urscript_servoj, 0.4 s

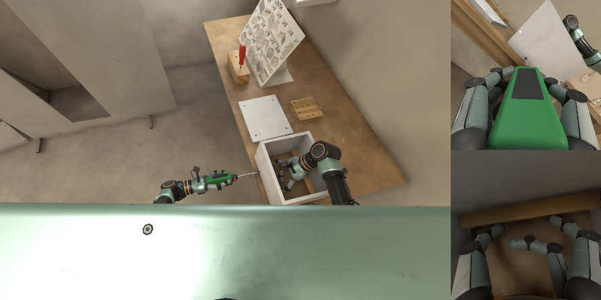R joints -9 15 95 44 -92 -6, 336 -210 15, -12 48 -87, 99 14 -6, 44, tips 0 -47 145, 12 46 146, -12 -17 119. L joints -4 -2 48 99 -79 -1, 337 -6 14, 24 -97 -1, -68 -18 71, 35, tips 0 27 145, 12 -25 146, -12 -25 146. Torso joints 794. Base. Camera 113 0 774, 42 0 -91, 1 -100 0
servoj([-0.1592, 0.2611, 1.6553, 0.7611, -1.6099, -0.1100]) # right
rq_move(165) # right
set_thumb([0.000, -0.047, 0.145]) # right
set_index([0.012, 0.046, 0.146]) # right
set_middle([-0.012, -0.017, 0.119]) # right
servoj([-0.0640, -0.0286, 0.8417, 1.7216, -1.3758, -0.0237]) # left
rq_move(185) # left
set_thumb([0.000, 0.027, 0.145]) # left
set_index([0.012, -0.025, 0.146]) # left
set_middle([-0.012, -0.025, 0.146]) # left
set_torso([0.794])
set_base([0.000, 0.000, 0.0000])

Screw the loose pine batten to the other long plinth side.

servoj([-0.1585, 0.2573, 1.6542, 0.7610, -1.6124, -0.1145]) # right
set_index([0.012, 0.047, 0.146]) # right
set_middle([-0.012, -0.016, 0.119]) # right
servoj([-0.0650, -0.0332, 0.8454, 1.7197, -1.3729, -0.0220]) # left
rq_move(214) # left
set_thumb([0.000, -0.015, 0.123]) # left
set_index([0.012, 0.011, 0.128]) # left
set_middle([-0.012, 0.011, 0.129]) # left
set_base([0.000, 0.000, -0.0001])
